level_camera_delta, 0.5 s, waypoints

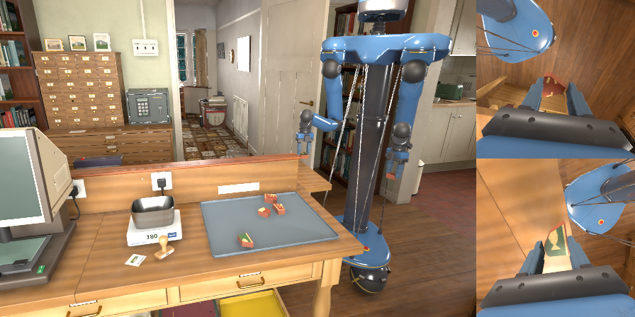R 397 546 1641, 0 100 0, 99 0 15, 46. L 774 547 1314, 0 100 0, 32 0 -95, 46. Base. Camera 642, 0 34 94, 100 0 0

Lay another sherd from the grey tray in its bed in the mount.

R500500500500500500490 L500500500500500500491 B441398504
